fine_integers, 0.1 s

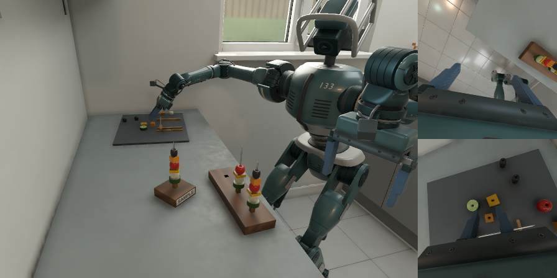R 487 -573 60, 53 -29 -80, -48 -88 0, 36. L 512 381 232, 0 0 -100, 0 -100 0, 110. Base. Camera 989 547 508, -55 -72 -42, -80 59 3
48676,-57317,5978,27502,-7034,9294,3582,51230,38078,23203,-31413,-10,-21,11000,0,0,0

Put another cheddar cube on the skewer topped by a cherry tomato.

48546,-57180,4963,27449,-7149,9276,3424,51238,38072,23232,-31413,-9,-20,11000,-6,-4,0
